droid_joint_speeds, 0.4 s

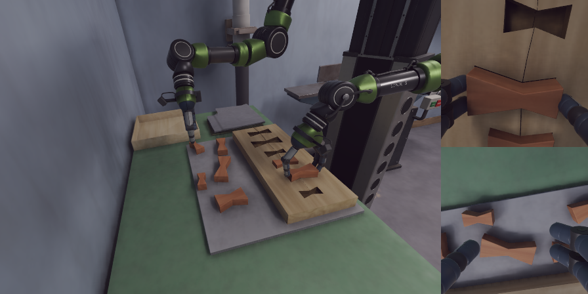R joints 0 18 78 38 -82 109, 603 -159 176, 0 0 -100, -34 -94 0, 68, tips 0 -43 146, 12 42 146, -12 42 146. L joints -29 -22 104 -13 -43 -160, 351 94 75, 0 0 -100, 97 -26 0, 82, tips 0 49 145, 12 -50 146, -12 -50 147. Torso joints 825. Base. Camera 806 450 499, -38 -76 -52, -87 49 -7

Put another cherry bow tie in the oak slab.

[0.00, 0.00, 0.00, 0.00, 0.00, 0.00, 0.45, 0.000, 0.000, 0.000, 0.000, 0.000, 0.000, 0.000, 0.000, 0.000, 0.00, 0.02, -0.08, -0.03, 0.05, 0.02, 0.47, 0.000, 0.004, 0.000, 0.000, -0.004, 0.000, 0.000, -0.004, 0.000, 0.000, 0.000, 0.000, 0.000]
